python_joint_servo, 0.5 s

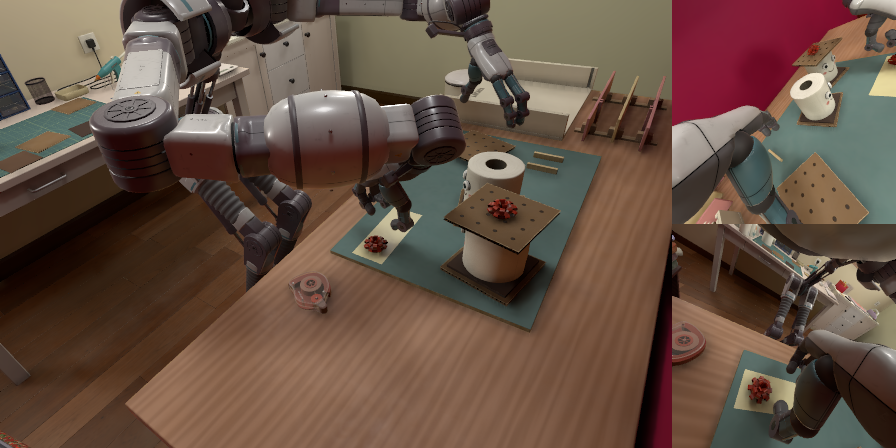R joints 115 53 -88 89 118 -102 -119, 672 -312 865, 5 3 -100, -91 40 -3, 32, tips 24 22 137, 24 94 138, 9 54 93. L joints 109 44 -73 107 65 -67 25, 777 80 942, 5 4 -100, -80 60 -2, 119, tips 21 29 142, 30 -146 143, 6 -146 144. Torso joints 359. Base. Camera 951 -938 1396, -42 67 -61, 88 47 -9
right.servo_j([2.011, 0.932, -1.537, 1.553, 2.056, -1.776, -2.081])
right.gripper.move(0.032)
right.move_thumb(0.024, 0.022, 0.137)
right.move_index(0.024, 0.094, 0.138)
right.move_middle(0.009, 0.054, 0.093)
left.servo_j([1.906, 0.775, -1.270, 1.874, 1.130, -1.166, 0.436])
left.gripper.move(0.119)
left.move_thumb(0.021, 0.029, 0.142)
left.move_index(0.030, -0.146, 0.143)
left.move_middle(0.006, -0.146, 0.144)
torso.move(0.359)
base.move(0.000, 0.000, 0.000)

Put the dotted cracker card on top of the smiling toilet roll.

right.servo_j([2.013, 0.917, -1.548, 1.534, 2.057, -1.807, -2.050])
right.move_thumb(0.023, 0.022, 0.137)
right.move_index(0.023, 0.094, 0.138)
right.move_middle(0.009, 0.055, 0.092)
left.servo_j([1.821, 0.829, -1.316, 1.959, 0.919, -1.169, 0.689])
left.move_thumb(0.022, 0.030, 0.142)
